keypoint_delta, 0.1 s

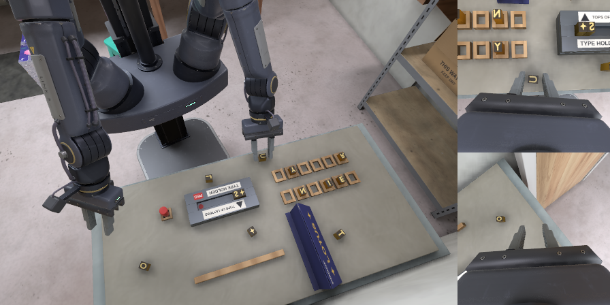R -308 604 133, -15 86 -49, -96 0 28, 36. L 103 680 364, 9 87 -49, -98 0 -17, 36. Base. Camera 723, 0 88 48, 100 0 0

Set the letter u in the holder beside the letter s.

R500500500 L500500500535501506465501493 B500500500
